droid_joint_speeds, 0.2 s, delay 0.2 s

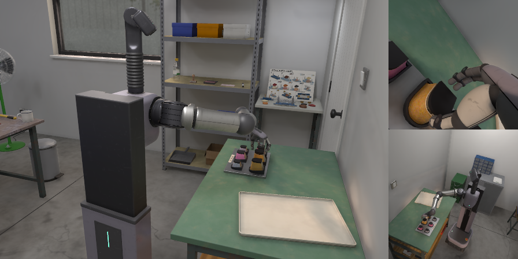R joints 72 60 99 84 46 94 -74, 529 -397 909, -1 -1 -100, 14 -99 1, 54, tips 12 6 105, 20 73 105, 6 73 106, -8 34 55. Torso joints 797. Base. Camera -926 -713 1505, 86 40 -33, 43 -90 2

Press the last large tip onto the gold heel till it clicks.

[0.00, 0.00, 0.00, 0.01, 0.00, 0.00, 0.00, 0.32, 0.000, 0.000, 0.000, 0.000, 0.000, 0.000, 0.000, 0.000, 0.000, 0.000, 0.000, 0.000, 0.000, 0.000, 0.000, 0.00]
